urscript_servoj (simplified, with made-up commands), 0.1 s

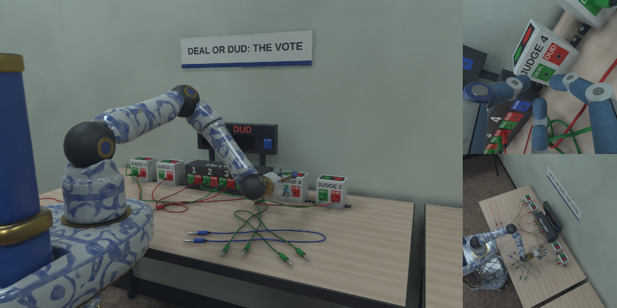R joints 4 72 -41 104 -24 -82 -141, 645 -263 92, 97 0 -26, -26 -1 -97, 26, tips 0 -21 147, 18 11 147, -18 10 147. Torso joints 505. Base. Camera -575 -672 489, 88 43 -21, 44 -90 -2
servoj([0.0768, 1.2597, -0.7166, 1.8174, -0.4273, -1.4247, -2.4529])
rq_move(209)
set_thumb([0.000, -0.021, 0.147])
set_index([0.018, 0.011, 0.147])
set_middle([-0.018, 0.010, 0.147])
set_torso([0.505])
set_base([0.000, 0.000, 0.0000])

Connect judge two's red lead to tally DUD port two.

servoj([0.0769, 1.2597, -0.7168, 1.8171, -0.4284, -1.4252, -2.4527])
set_index([0.019, 0.010, 0.146])
set_middle([-0.018, 0.011, 0.147])
set_base([0.000, -0.001, -0.0002])
